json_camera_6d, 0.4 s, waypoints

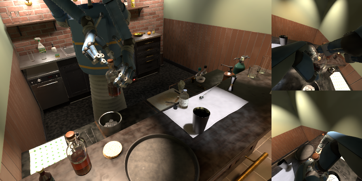R -160 -180 955, 69 71 13, -39 51 -76, 32, tips 27 34 198, 27 115 200, 11 70 120, -18 65 107. L -143 -68 1023, -59 81 -1, -57 -41 71, 69, tips 26 -28 198, 36 -123 200, 7 -124 199, -22 -115 193. Camera 1778, -6 -84 -54
{"right": {"position": [-0.160, -0.180, 0.955], "rotation": [0.610, -0.478, -0.632, -0.389, 0.514, -0.764], "gripper": 0.032, "thumb": [0.027, 0.034, 0.198], "index": [0.027, 0.115, 0.200], "middle": [0.011, 0.070, 0.120], "ring": [-0.018, 0.065, 0.107]}, "left": {"position": [-0.143, -0.068, 1.023], "rotation": [-0.570, -0.423, -0.704, -0.574, -0.409, 0.710], "gripper": 0.069, "thumb": [0.026, -0.028, 0.198], "index": [0.036, -0.123, 0.200], "middle": [0.007, -0.124, 0.199], "ring": [-0.022, -0.115, 0.193]}}

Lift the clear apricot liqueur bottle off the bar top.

{"right": {"position": [-0.159, -0.179, 0.955], "rotation": [0.606, -0.481, -0.633, -0.390, 0.514, -0.764], "gripper": 0.032, "thumb": [0.027, 0.035, 0.198], "index": [0.027, 0.115, 0.200], "middle": [0.011, 0.070, 0.120], "ring": [-0.018, 0.065, 0.107]}, "left": {"position": [-0.142, -0.070, 1.022], "rotation": [-0.570, -0.424, -0.704, -0.573, -0.408, 0.711], "gripper": 0.055, "thumb": [0.029, -0.073, 0.186], "index": [0.036, -0.094, 0.194], "middle": [0.007, -0.107, 0.195], "ring": [-0.021, -0.112, 0.193]}}
